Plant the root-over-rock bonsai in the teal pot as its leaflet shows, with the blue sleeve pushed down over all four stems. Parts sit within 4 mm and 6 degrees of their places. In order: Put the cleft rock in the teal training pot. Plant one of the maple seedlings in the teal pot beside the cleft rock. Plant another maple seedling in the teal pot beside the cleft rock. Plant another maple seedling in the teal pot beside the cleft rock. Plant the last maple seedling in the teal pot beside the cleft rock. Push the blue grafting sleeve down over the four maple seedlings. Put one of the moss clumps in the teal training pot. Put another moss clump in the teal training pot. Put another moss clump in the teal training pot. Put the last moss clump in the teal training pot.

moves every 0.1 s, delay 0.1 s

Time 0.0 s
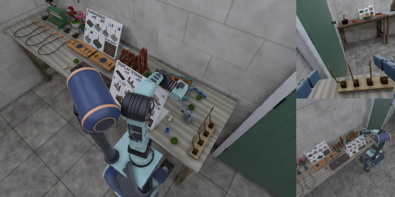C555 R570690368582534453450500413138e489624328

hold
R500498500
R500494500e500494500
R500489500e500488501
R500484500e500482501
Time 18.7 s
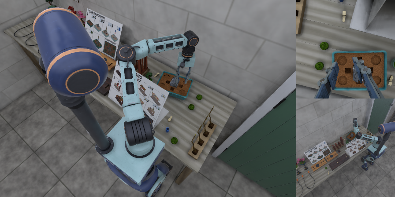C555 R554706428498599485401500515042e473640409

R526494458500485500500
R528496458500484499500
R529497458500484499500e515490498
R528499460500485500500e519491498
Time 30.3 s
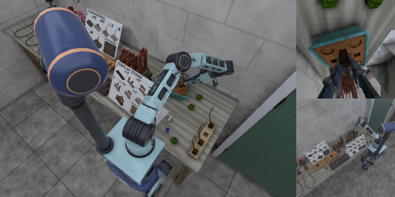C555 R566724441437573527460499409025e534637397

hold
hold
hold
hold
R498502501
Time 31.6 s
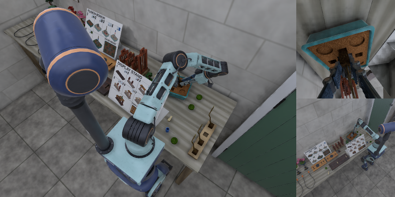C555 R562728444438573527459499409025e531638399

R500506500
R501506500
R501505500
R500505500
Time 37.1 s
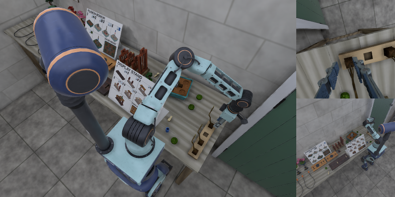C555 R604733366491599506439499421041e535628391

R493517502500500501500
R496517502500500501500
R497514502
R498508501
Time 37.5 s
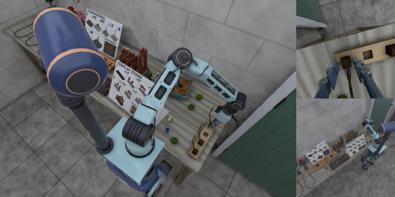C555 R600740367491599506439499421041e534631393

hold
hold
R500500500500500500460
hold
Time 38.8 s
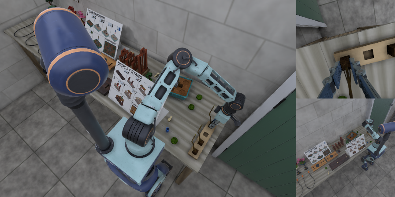C555 R600739368491599506439499421025e534631394

R499464502500497500500
R494462508500492500500
R490463516500486501500
R487471522499483501500
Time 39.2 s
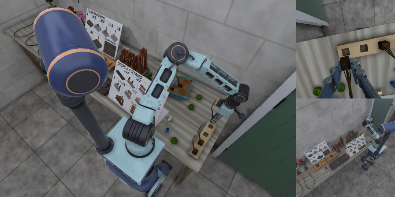C555 R598724370491599505446500416025e528622392

R485480525499483500500
R484487528500482500500e478493505
R483490530500482500500
R484492531500482501500
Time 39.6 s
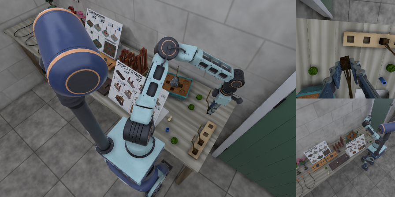C555 R592715382490599502471499404025e518616393

R484493531500482501500
R484495532501482500500
R484496532501482500500
R484496531500483500500
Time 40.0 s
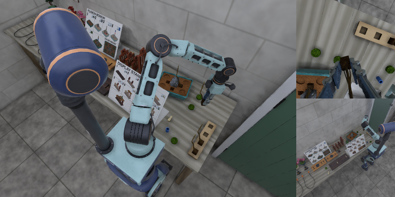C555 R585712396490599499498499400025e510614395

R485496532500482501500
R484497533501482501500
R485497532501483500500
R485498532500482500500
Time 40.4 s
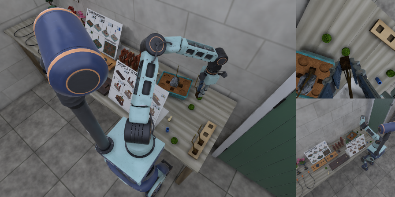C555 R578711410490599496525499403025e504614396

R485498533500482500500
R485499533501482500500
R486499532501482500500
R486500533501482500500
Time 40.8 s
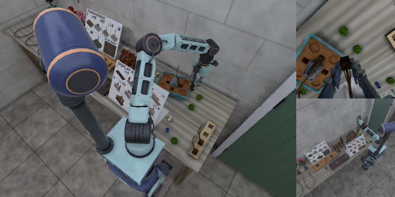C555 R572710424491599494551499414025e500615397

R486501533500483500500
R486502533500482500500
R487503534501482500500
R488504534501482500500
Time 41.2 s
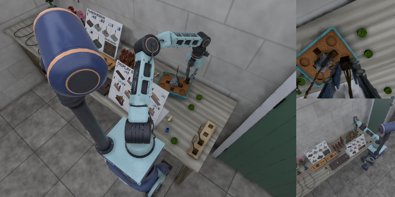C555 R566710439493599492572499431025e498618400

R489507534501482501500
R489511536501483501500
R488516534500484500500
R486524528501488500500
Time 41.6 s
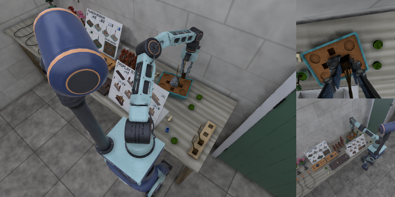C555 R561714454495599490588500452025e499625404

R485530520501493500500
R486527514
R487518510
R493508504
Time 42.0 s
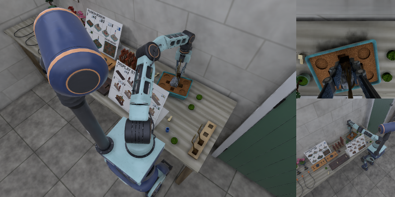C555 R555726463496599490592499461025e499634408

hold
hold
R500500500
hold
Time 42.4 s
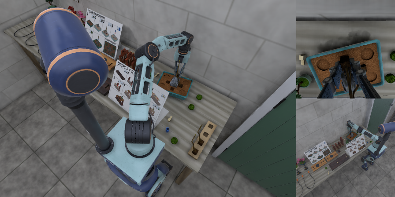C555 R554727463496599490592500461025e498635408

R499502500
R498503499500500499500
R497504498
R497504499
R499506500
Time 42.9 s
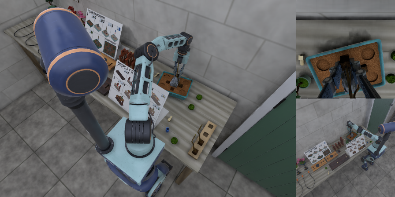C555 R553728463497599490592499461025e497635408

R500506500
R500506500
R500505500
R500506500
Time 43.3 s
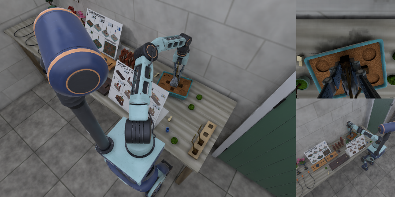C555 R553731463497599490592499461025e496636409

R500505500
R500505500
R500505500
R500506500
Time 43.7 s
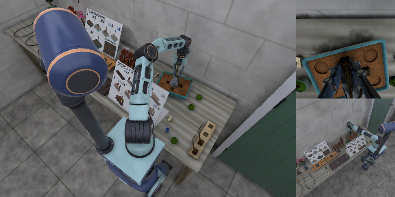C555 R553733463497599490592499461025e496637409

R500506500
R500506500
R500505500
R500505500
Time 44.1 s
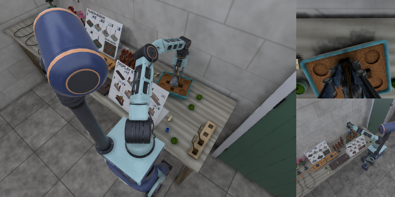C555 R553736463497599490592499461025e497638410

R500505500
R500504500
R500500500
hold
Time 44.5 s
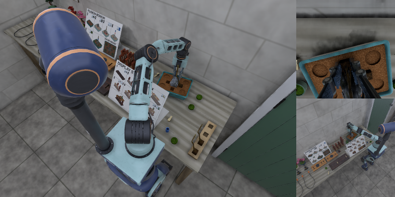C555 R553737463497600491592499461025e497639410

hold
hold
hold
hold
R500501500500500500516
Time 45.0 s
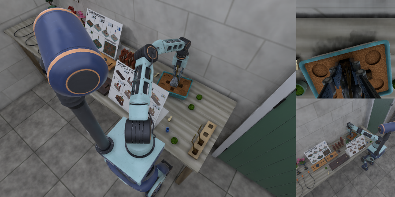C555 R553737463497599490592499461025e497639410

hold
hold
hold
hold
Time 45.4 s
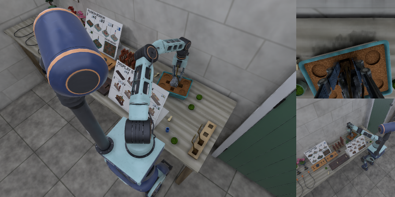C555 R553737463497599490592499461041e497639410

hold
R500492503
R501482504
R501470502500501500500
R499463497500503500500
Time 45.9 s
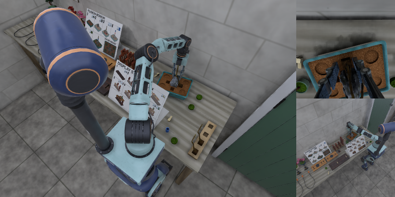C555 R553731464497599490592499461041e497637409

R499458490500507500500
R504460482500510500500
R519470477500513500500
R531483477499516500500
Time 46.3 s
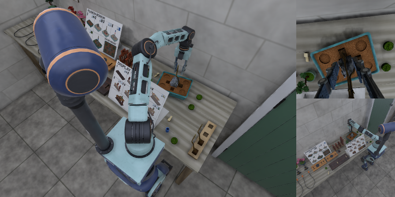C555 R554714458496600492587499450041e495627405

R538494476499517501500
R539500475500517501500
R538504473500517500500
R536506472500517500500
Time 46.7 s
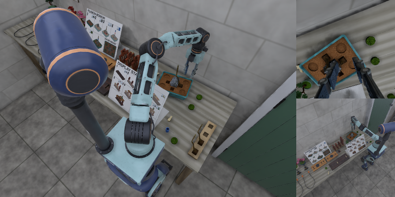C555 R570712447493600493571499429041e503625403

R533507468500517500500
R531507465500517500500
R527506463500517500500
R524506460499517500500
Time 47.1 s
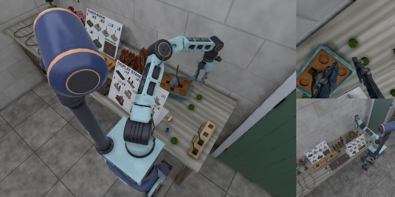C555 R584715433491599495550500413041e512625401

R520505459499517500500
R518504458500517500500
R515504456500517500500
R511503455500517500500
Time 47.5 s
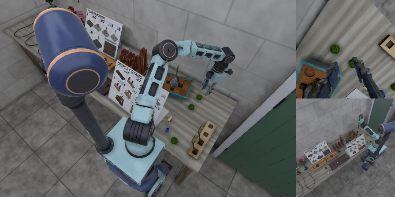C555 R593717414489599497526500403041e517623398

R509502455499517500500
R506502454499517501500
R504502454500516501500
R502501453500517501500
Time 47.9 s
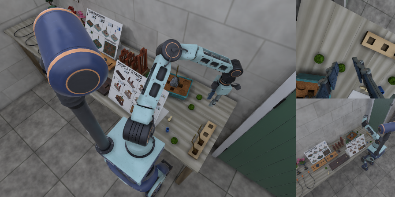C555 R596718394488599500500500400041e521620394

R499501454500517502500
R497501454499517502500e509497493
R496501454500517502500e509497493
R494501455500517502500
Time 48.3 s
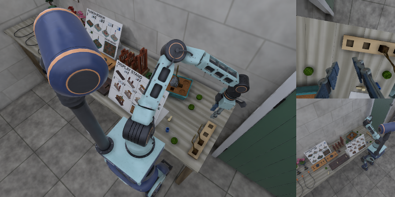C555 R595719374486599504474500403041e525617390

R492502454500517502500
R489503454500517502500
R487505455501516503500
R485508455501514503500
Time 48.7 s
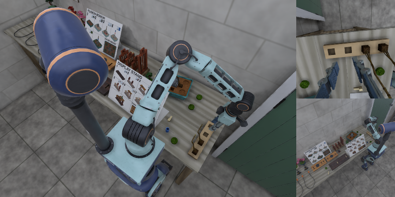C555 R591720354485598509450500413041e530614385

R483514459501511502500
R481519468500507501500
R484521483
R490519496e504509505
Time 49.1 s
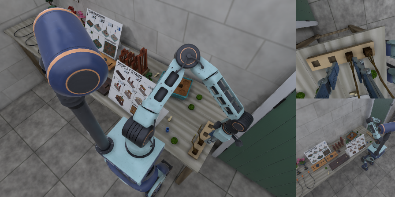C555 R583727338484598513438501421041e537614379

R496511501499500500500
hold
R499500500
hold
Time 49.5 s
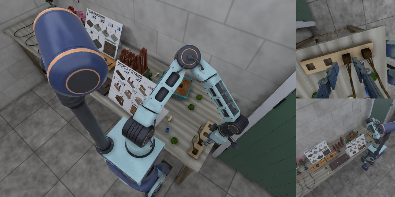C555 R581731338484598513438500421041e538616380

R500501500
R498507501
R495513503
R494518503501500500500
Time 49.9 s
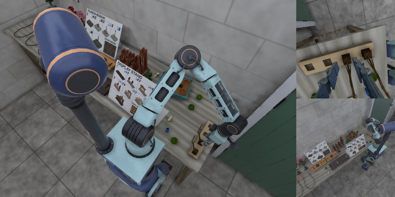C555 R581733338484598513438500421041e538616380

R496519503501499500500
R497518501
R497514501
R498508501
